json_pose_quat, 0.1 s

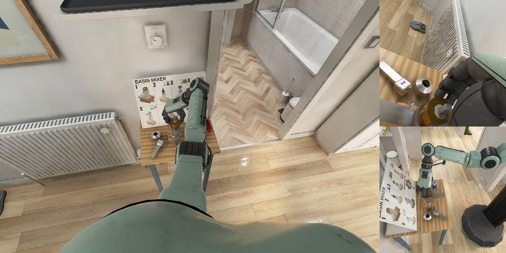R 671 -267 1000, 0 0 -100, 61 79 0, 40, tips 19 26 149, 31 85 150, 8 86 150, -14 52 68. Camera 95 -37 1758, 53 -30 -80, -49 -87 0
{"arm": {"position": [0.671, -0.267, 1.000], "rotation": [0.001, 0.324, 0.946, -0.002], "gripper": 0.040, "thumb": [0.019, 0.026, 0.149], "index": [0.031, 0.085, 0.150], "middle": [0.008, 0.086, 0.150], "ring": [-0.014, 0.052, 0.068]}}

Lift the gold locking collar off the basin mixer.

{"arm": {"position": [0.671, -0.267, 1.002], "rotation": [0.002, 0.309, 0.951, 0.000], "gripper": 0.025, "thumb": [0.022, 0.060, 0.139], "index": [0.029, 0.068, 0.145], "middle": [0.008, 0.071, 0.145]}}
